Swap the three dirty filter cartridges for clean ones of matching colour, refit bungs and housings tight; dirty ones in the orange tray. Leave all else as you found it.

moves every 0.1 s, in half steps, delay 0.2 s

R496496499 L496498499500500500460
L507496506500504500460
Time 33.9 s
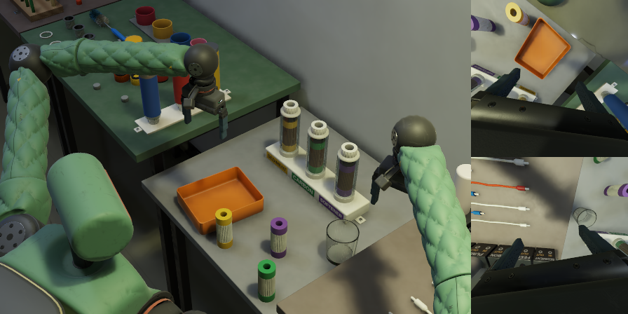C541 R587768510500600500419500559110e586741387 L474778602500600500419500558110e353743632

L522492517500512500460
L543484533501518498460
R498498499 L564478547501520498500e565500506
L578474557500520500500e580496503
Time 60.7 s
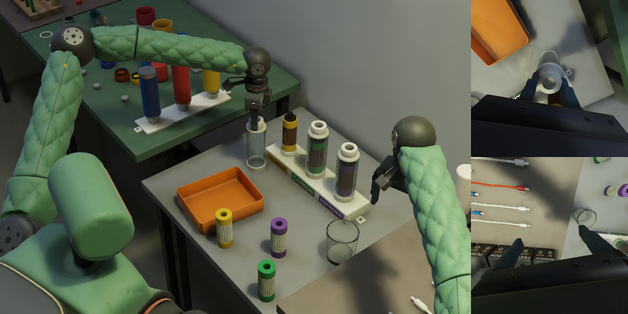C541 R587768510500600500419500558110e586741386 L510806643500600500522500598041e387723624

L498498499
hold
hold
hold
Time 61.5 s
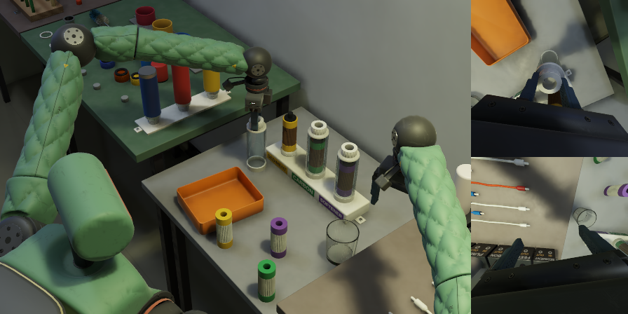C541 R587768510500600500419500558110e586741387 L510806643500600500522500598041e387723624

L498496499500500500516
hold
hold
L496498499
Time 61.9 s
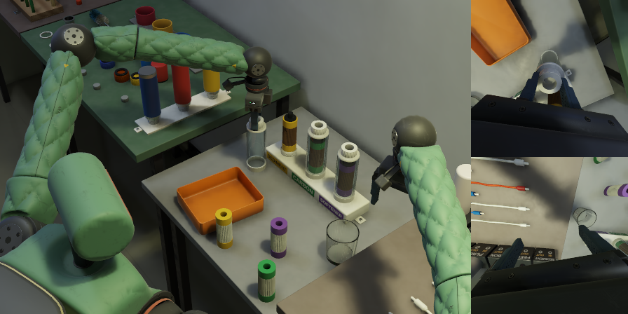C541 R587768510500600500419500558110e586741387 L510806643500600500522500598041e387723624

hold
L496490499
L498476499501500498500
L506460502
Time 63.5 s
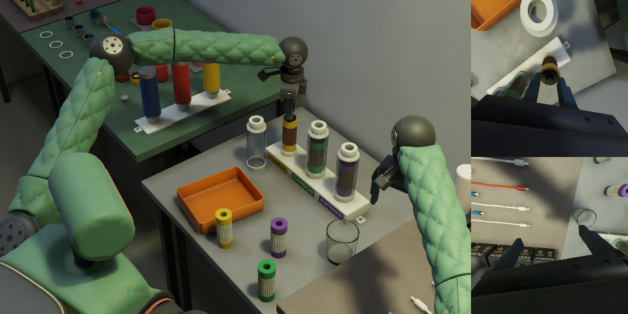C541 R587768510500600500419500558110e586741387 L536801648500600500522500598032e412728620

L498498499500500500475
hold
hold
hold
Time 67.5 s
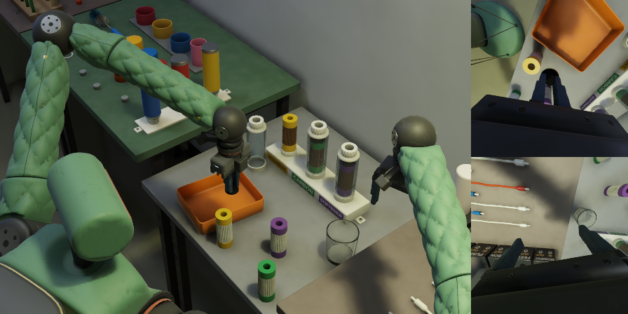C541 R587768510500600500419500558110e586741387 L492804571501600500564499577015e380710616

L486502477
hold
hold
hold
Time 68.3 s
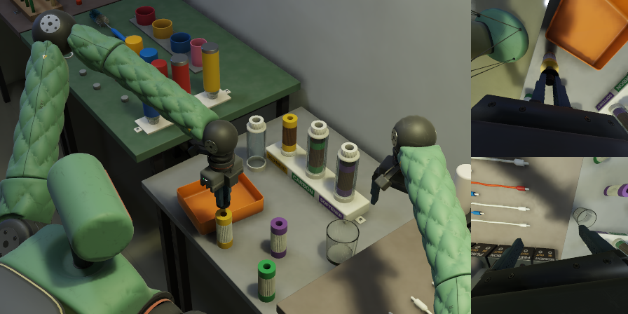C541 R587768510500600500419500558110e586741387 L486808561500600500571500570015e380709615

L496530499
L496522499
L496518499
L498516499
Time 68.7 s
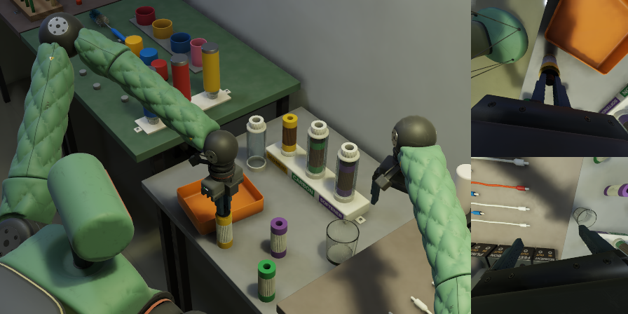C541 R587768510500600500419500558110e586741387 L486816561500600500571500570015e383712617

L498512499
hold
hold
hold
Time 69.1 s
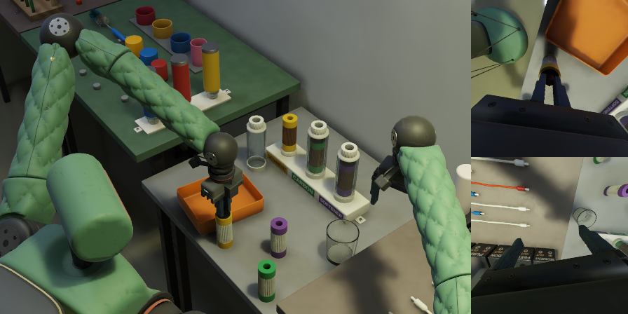C541 R587768510500600500419500558110e586741387 L486817561500600500571500570015e384712617

L498506499
L498500499500500500510
hold
L496498499
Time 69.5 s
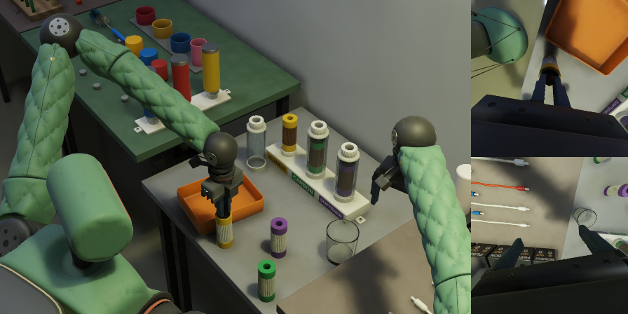C541 R587768510500600500419500558110e586741387 L486817561500600500571500570015e384712617

L496496499
L496492499
L498480499
L501464504500500500535
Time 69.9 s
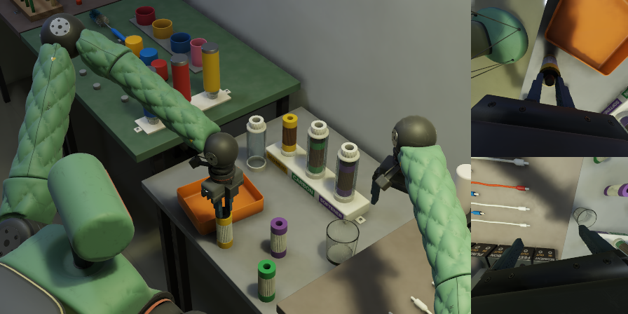C541 R587768510500600500419500558110e586741387 L486817561500600500571500570025e384712617

L511460526
L524462548
L538466571e504512509
L547466586e510514509
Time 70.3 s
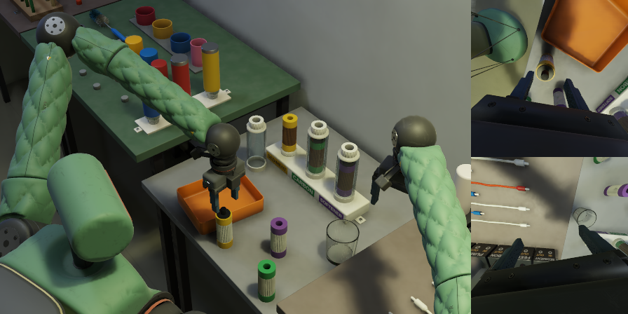C541 R587768510500600500419500558110e586741387 L488811565500600500571500570060e382711617

L551466593e516518511
L551466593e520522512
L550468591e526520511
L550470591e531520509
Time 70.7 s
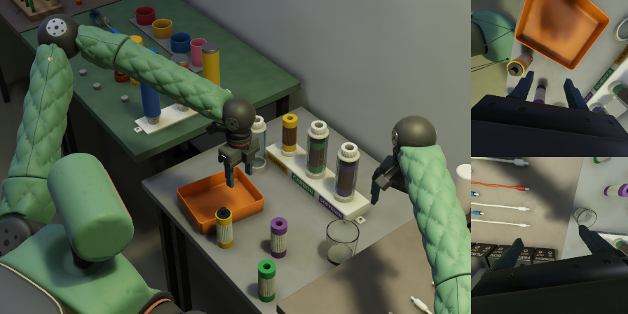C541 R587768510500600500419500558110e586741387 L498804583500600499571501570060e381714618

L550470591e537520508
L551472593e542522507
L550474591e546522507
L550476591e550524506
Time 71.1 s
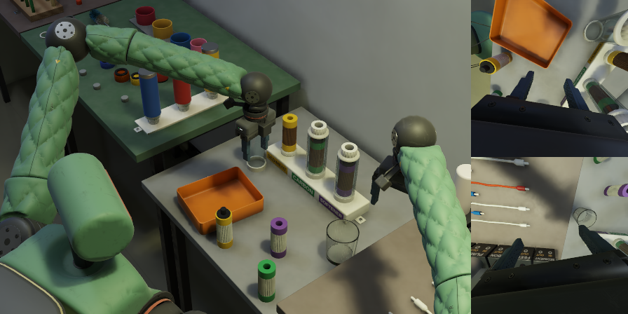C541 R587768510500600500419500558110e586741387 L510798603500600499571501570060e386717620

L552476591e555526503
L551482593e562530503
L550488595e566532502
L551496593
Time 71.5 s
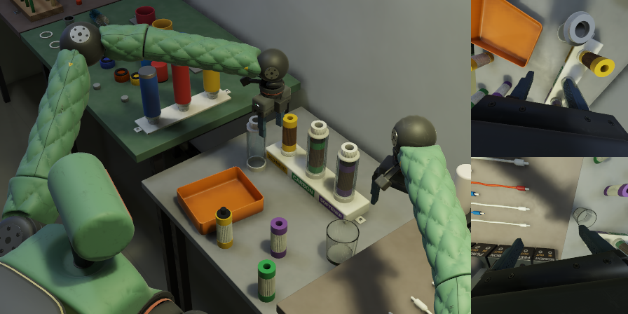C541 R587768510500600500419500558110e586741387 L521793622500600499571501570060e394721621

L549514586
L543532576
L529550554
L515564529
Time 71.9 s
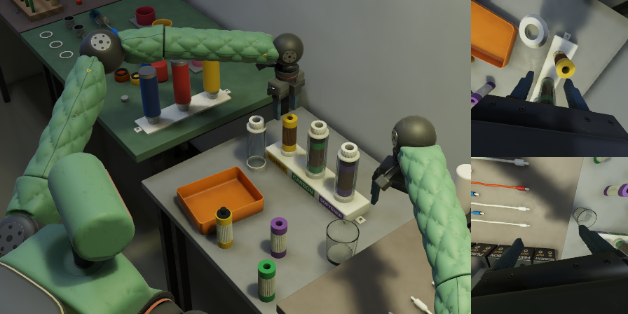C541 R587768510500600500419500558110e586741387 L532795642500600499571501570060e405727621

L503556511
L499540502
L498518499
hold
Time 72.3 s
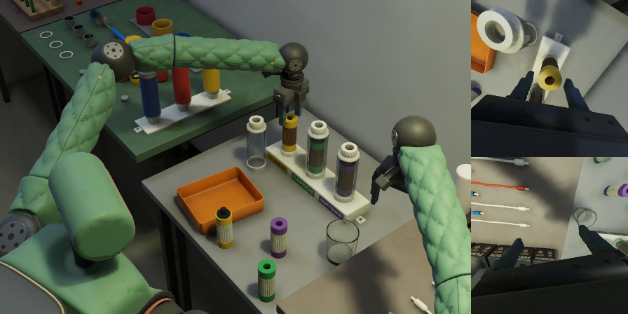C541 R587768510500600500419500558110e585741387 L536806648500600500571500570060e411735623

hold
L497496497500500500471
hold
hold
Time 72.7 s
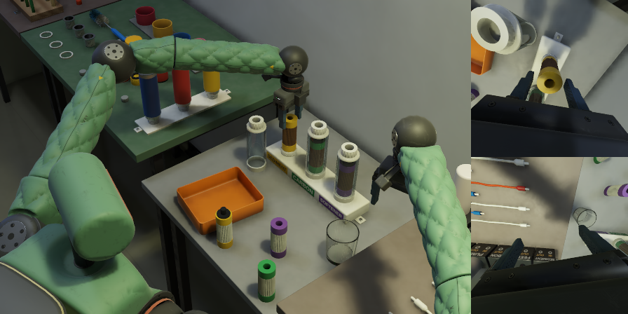C541 R587768510500600500419500558110e586741386 L536808648500600500571500570060e412736624

hold
hold
hold
hold
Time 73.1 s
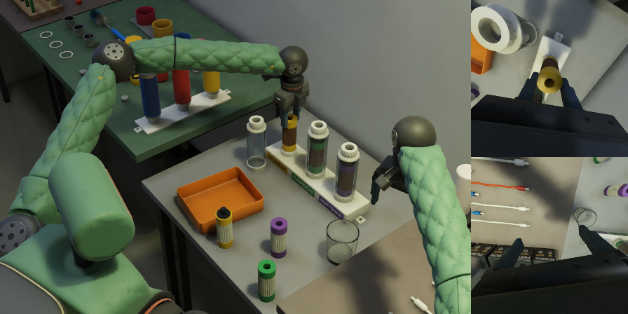C541 R587768510500600500419500558110e586741386 L536808647500600500571500570044e411736624

hold
L498486501
L498472501
L498458499
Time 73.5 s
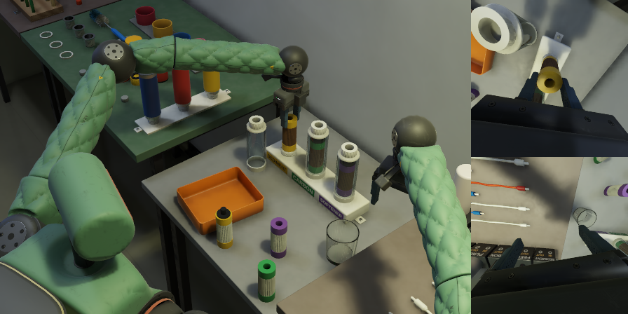C541 R587768510500600500419500558110e586741387 L536808647500600500571500570044e411736624

L495446496
L488440484
L476432468
L460466441e476480497
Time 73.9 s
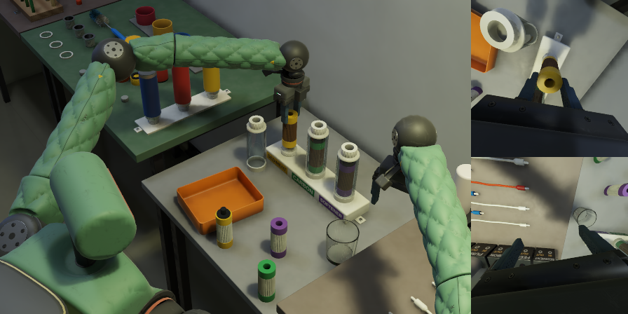C541 R587768510500600500419500558110e585741386 L536804648499600499571501570044e411734623

L447502421e462482502
L438518408e454482502
L433516405e453484504
L431514406e453488504
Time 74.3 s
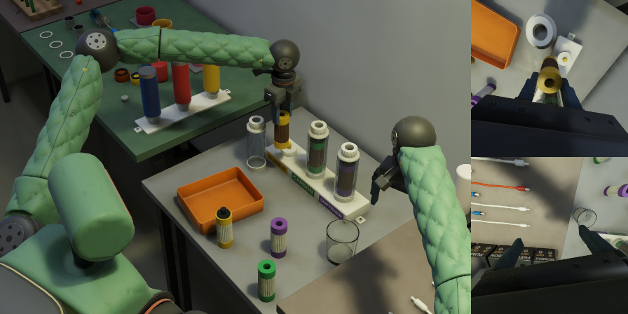C541 R587768510500600500419500558110e586741386 L527797634500600501571499570044e403726622

L426514407e453488504
L421516412e451492503
L417516417e449492503
L414518420e448494502
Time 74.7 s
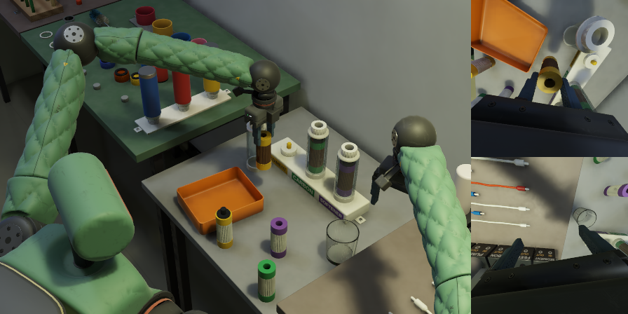C541 R587768510500600500419500558110e586741387 L513800614500600501571499570044e389721622

L412516422e448494502
L409516423e448498500
L410516427e448498500
L410516429e448500500
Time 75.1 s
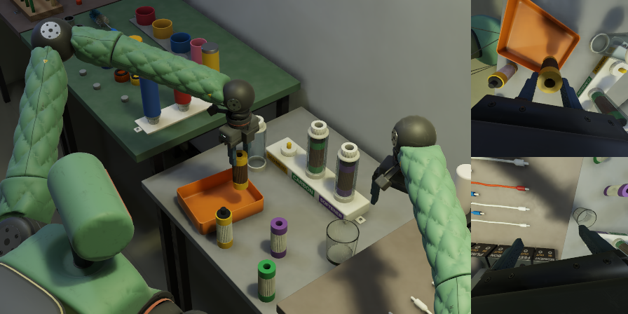C541 R587768510500600500419500558110e586741387 L497803600500600500571499570044e376718622

L416514435e452500499
L435512451e467502499
L455506469
L477500485
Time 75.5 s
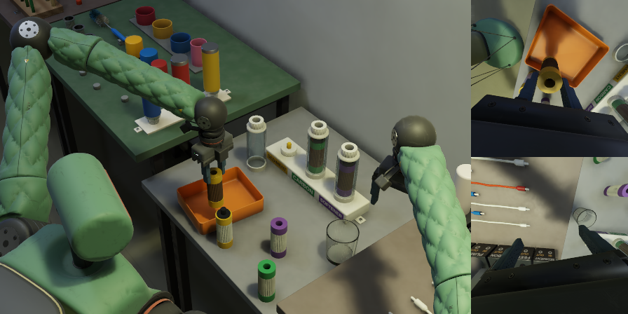C541 R587768510500600500419500558110e586741387 L478807584500600500571500570044e363716621

hold
hold
L498498499
L498500499
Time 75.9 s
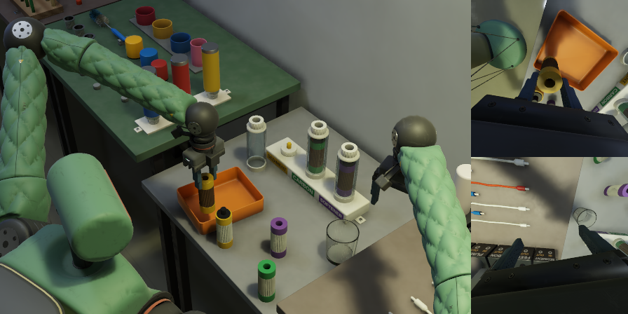C541 R587768510500600500419500558110e586741387 L474808581500600500571500570044e359716620

L496512499
L496528499
L498546499
L498554499
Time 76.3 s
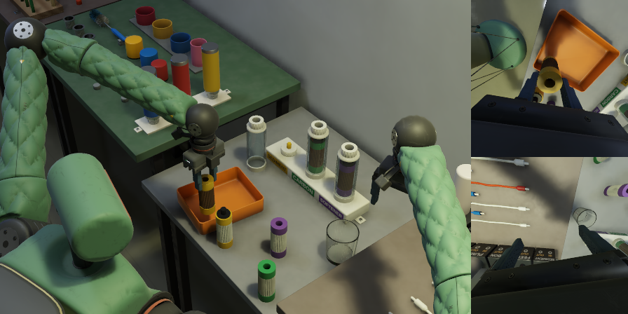C541 R587768510500600500419500558110e586741387 L474810581500600500571500570044e359717621

L498546499
L498530499501500498500
L496516499
L496510499
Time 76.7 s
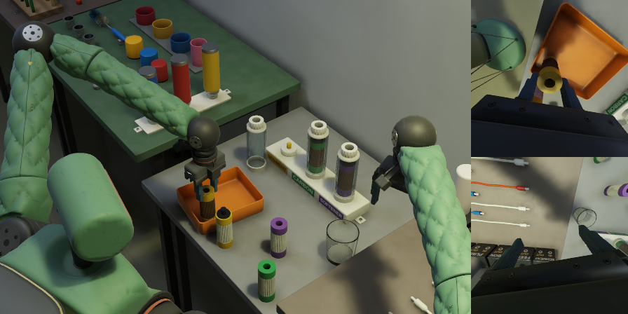C541 R587768510500600500419500558110e586741387 L474819581500600500571500570044e363721623

hold
hold
hold
L498498499
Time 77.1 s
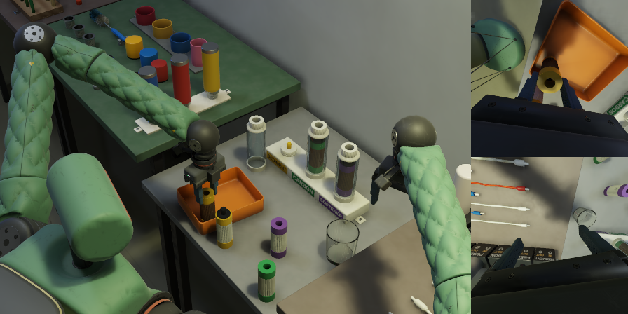C541 R587768510500600500419500558110e586741387 L474822581500600500571500570044e363722624

hold
hold
hold
hold
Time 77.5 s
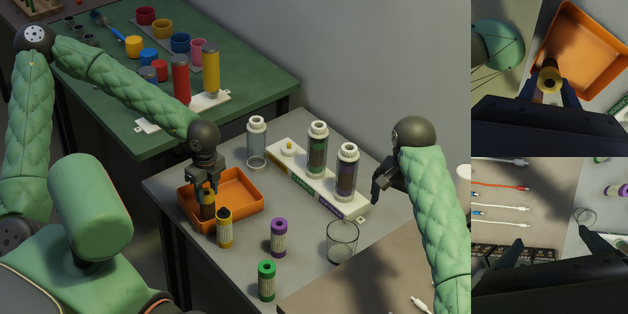C541 R587768510500600500419500558110e586741387 L474822581500600500571500570044e363722624

hold
hold
hold
L498498499500500500513
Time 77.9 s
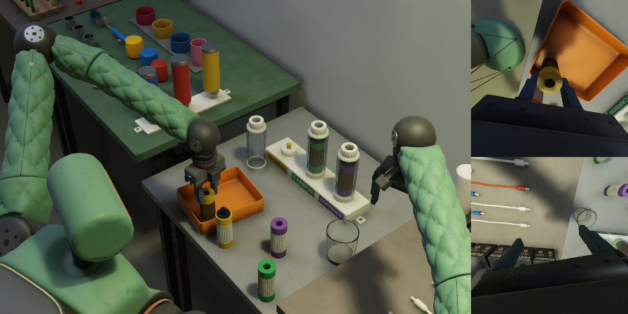C541 R587768510500600500419500558110e586741387 L474822581500600500571500570044e363722624

hold
hold
hold
L496494499
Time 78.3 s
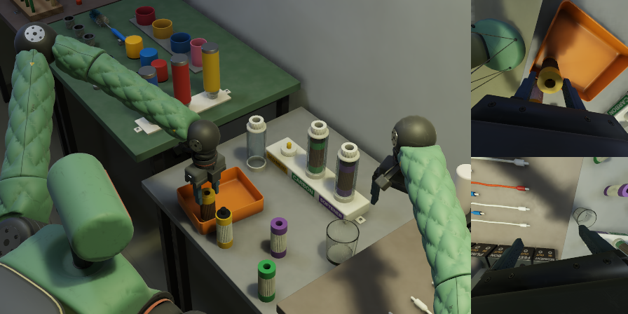C541 R587768510500600500419500558110e586741387 L474822581500600500571500570057e364722624

L496484499
L499472498500502500503
L503458490500504500500
L510454478500508500500
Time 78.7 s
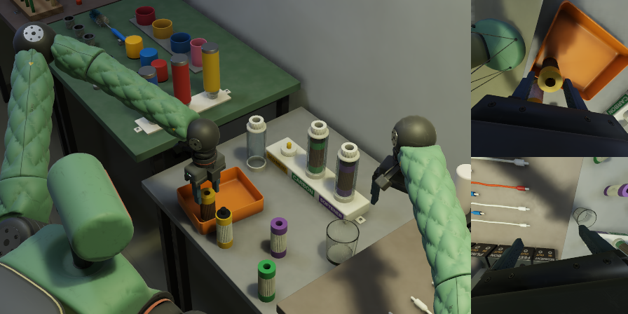C541 R587768510500600500419500558110e586741387 L474820581500600500571500570060e363722624

L525462455501510498500
L537476435500512500500
L540488430500512500500e578480486
L536494437500510500500e574484487
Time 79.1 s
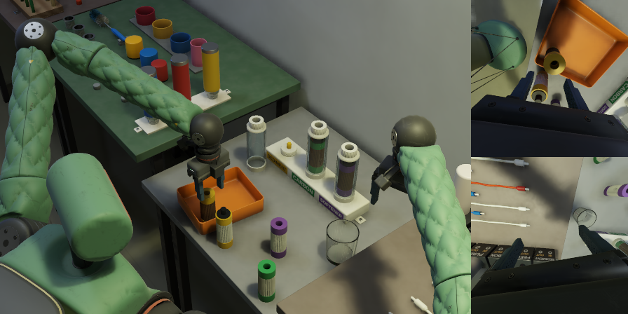C541 R587768510500600500419500558110e586741387 L478812574500600500576500566060e366718622

L525496453498510499500e556494493
L515498469498510499500e540502499
L504500487
hold
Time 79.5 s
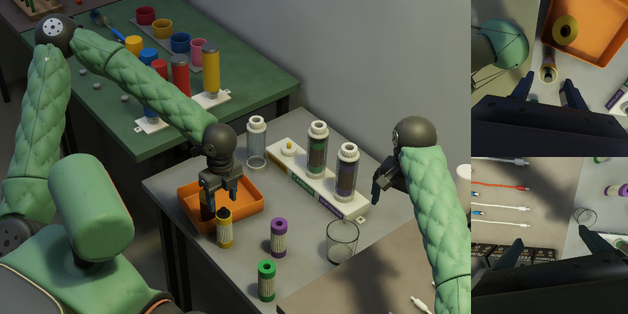C541 R587768510500600500419500558110e586741387 L485811562500600500581500559060e379713618

hold
hold
L498508499
L498522499
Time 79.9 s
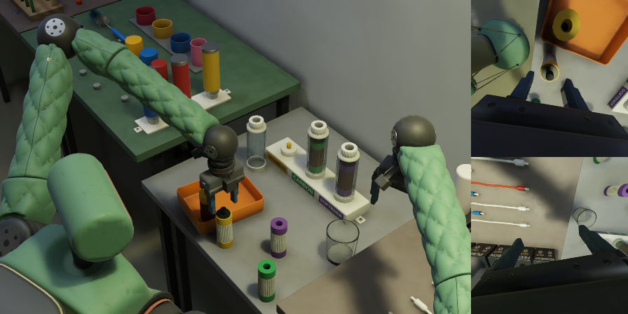C541 R587768510500600500419500558110e586741387 L486812561500600500581500558060e381713618

L496538499
L496546499
L498540499
L498526499
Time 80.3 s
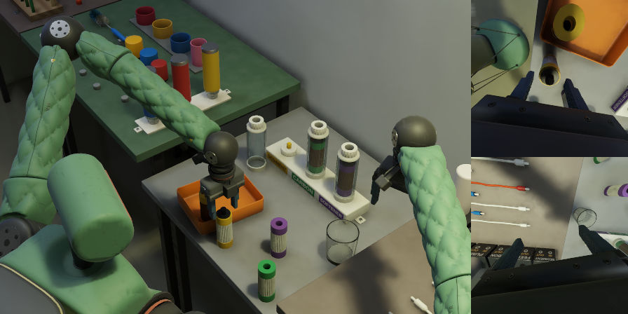C541 R587768510500600500419500558110e586741387 L486818561500600500581500558060e383715619

L498512499
L496502499501500498500
hold
L496496499500500500471
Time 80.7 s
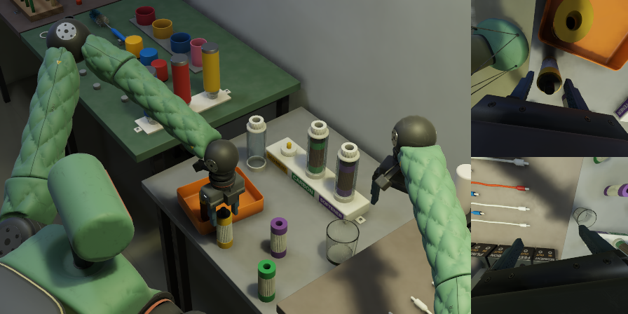C541 R587768510500600500419500558110e586741387 L486823561500600500581500558060e386718621

L498498499
hold
hold
hold
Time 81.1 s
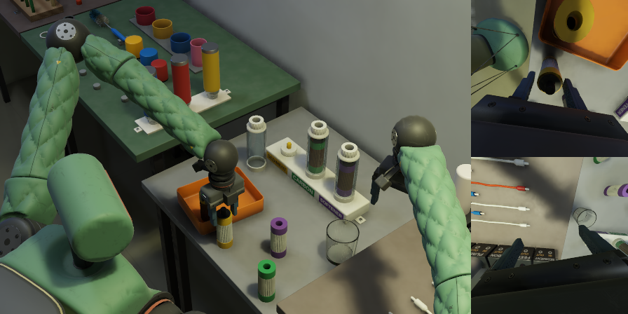C541 R587768510500600500419500558110e586741387 L486823561500600500581500558046e386718621

hold
hold
hold
L498478501
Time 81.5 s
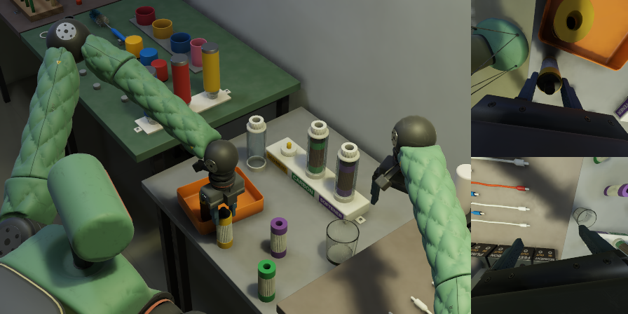C541 R587768510500600500419500558110e586741387 L486823561500600500581500558044e386718621

L499456504
L507434519
L519422536
L532426559
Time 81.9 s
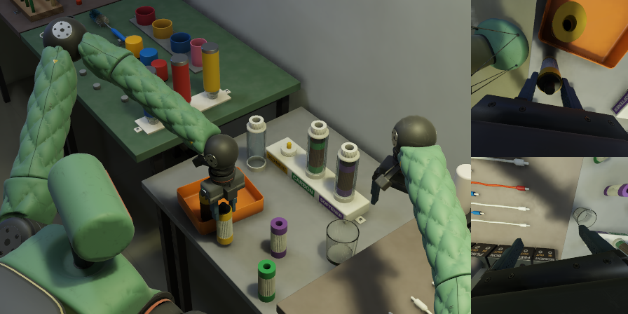C541 R587768510500600500419500558110e586741387 L486817562500600500581500558044e384717620

L541438576e499502502
L548452588e512508503
L552462591e521514508
L551470593e528520510
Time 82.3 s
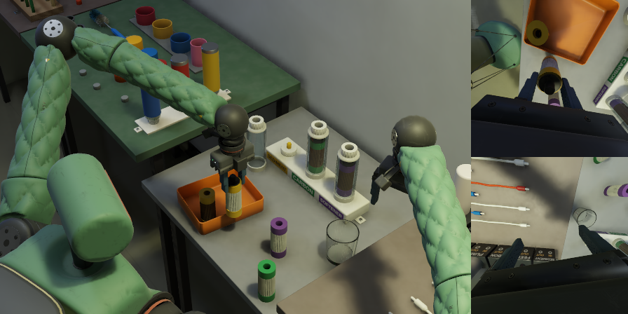C541 R587768510500600500419500558110e586741387 L494803576500600499581500558044e380715619

L553474594e533520509
L553480594e539522509
L554482596
L552486595
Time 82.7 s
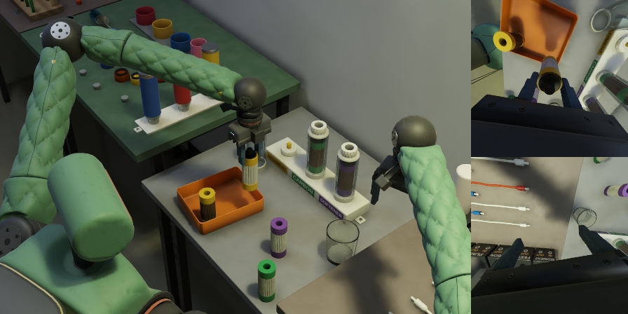C541 R587768510500600500419500558110e586741387 L506797596500600499582501558044e383718621

L552488595
L552490595
L552490595
L554494598e568532500
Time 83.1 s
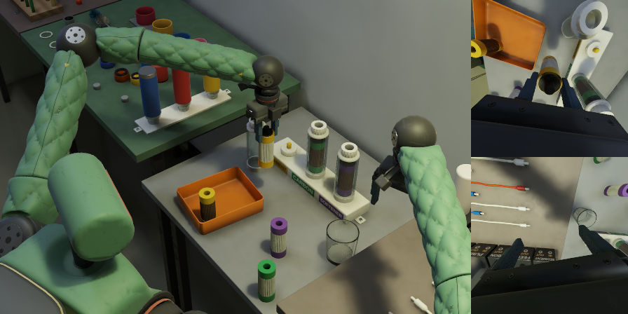C541 R587768510500600500419500558110e586741387 L518795616500600499581501558044e391722622

L553500594e571532497
L550508589
L544516581
L530526558
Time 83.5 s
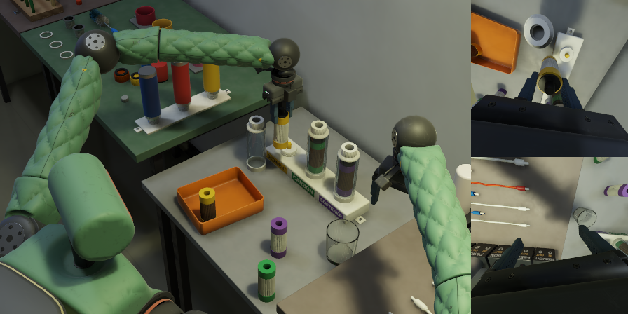C541 R587768510500600500419500558110e586741387 L530795637500600499581501558044e402728623

L516526531
L503514511
L498502501
hold
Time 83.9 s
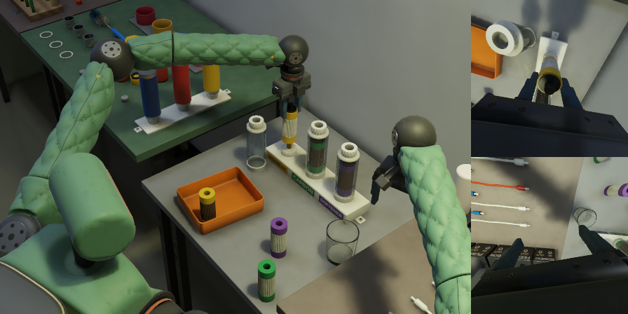C541 R587768510500600500419500558110e585741387 L536800648500600499581500558044e411734623

hold
hold
hold
L498512499
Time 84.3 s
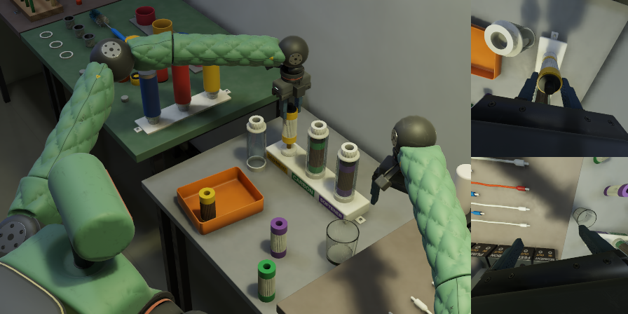C541 R587768510500600500419500558110e585741386 L536800647500600500581500558044e411734623

L499524498
L498528499
L498522499
L496520499
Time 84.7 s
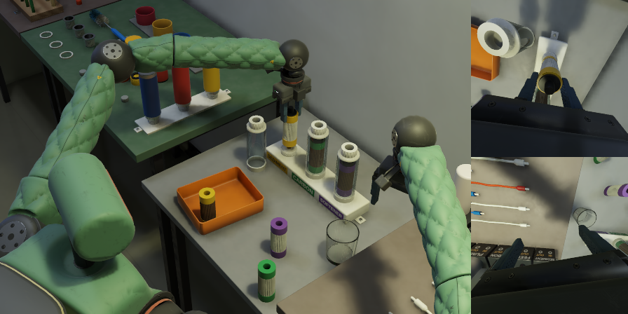C541 R587768510500600500419500558110e585741387 L536804647500600500581500558044e411735624

L496528499
L498536499
L499542502
L499540502
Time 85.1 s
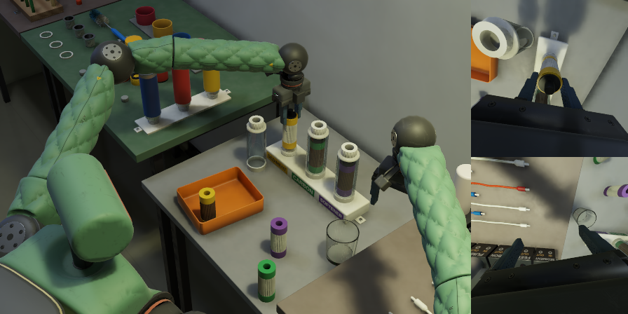C541 R586767509500600500419500558110e586741387 L536806647501600501581499558044e411737624

hold
hold
hold
L497530497
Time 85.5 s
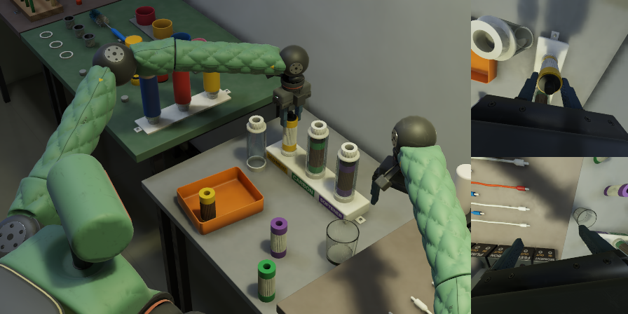C541 R587768510500600500419500558110e586741387 L536808648499600500581501558044e412738624

L496534499
L498532499
L498532499
hold
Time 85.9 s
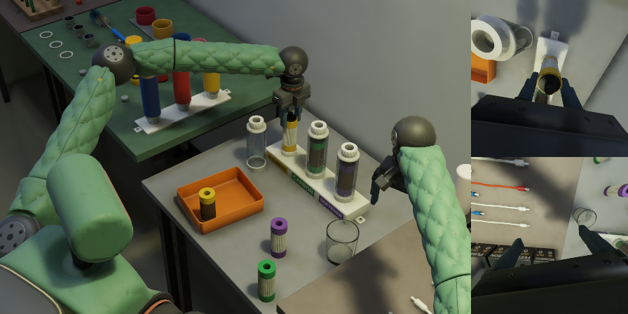C541 R587768510500600500419500558110e586741387 L536808647500600500581500558044e412738624

hold
L498516499
L498502499500500500515
L498500499
